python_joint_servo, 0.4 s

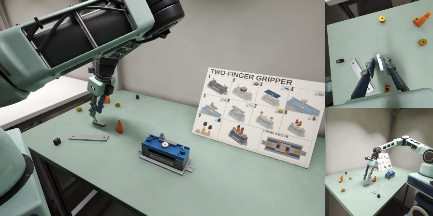R joints 15 68 70 111 -61 44 -33, 367 362 75, -15 37 -92, 92 39 0, 29. Torso joints 429. Base. Camera 123 -346 460, 60 65 -47, 74 -67 1
arm.servo_j([0.267, 1.191, 1.216, 1.932, -1.069, 0.764, -0.576])
arm.gripper.move(0.029)
torso.move(0.429)
base.move(0.000, 0.000, 0.000)

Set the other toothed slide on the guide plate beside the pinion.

arm.servo_j([0.257, 1.204, 1.207, 1.923, -1.073, 0.758, -0.587])
